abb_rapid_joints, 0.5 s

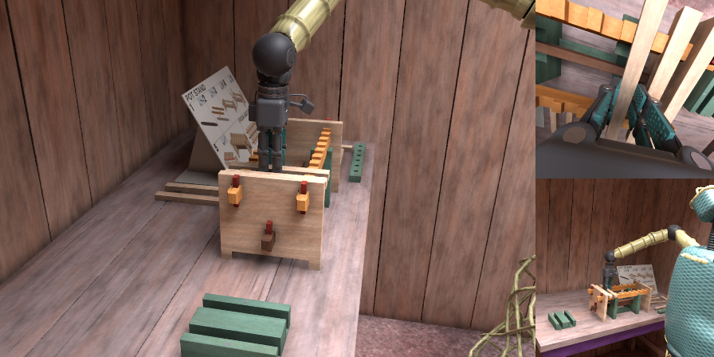R joints 112 16 55 94 -68 -62 -111, 764 37 205, 1 0 -100, 6 100 0, 23. Torso joints 726. Base. Camera 610 1066 621, 14 -91 -40, -99 -16 0
MoveAbsJ [112.4,16.4,54.9,93.5,-68.2,-61.8,-111.2], vmax, fine, tool0;
g_MoveTo 23.2;
Set_torso [726.5];
Set_base [0.0,0.0,0.0];

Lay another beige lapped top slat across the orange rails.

MoveAbsJ [112.5,16.5,54.9,93.7,-68.1,-61.9,-111.3], vmax, fine, tool0;
g_MoveTo 38.2;
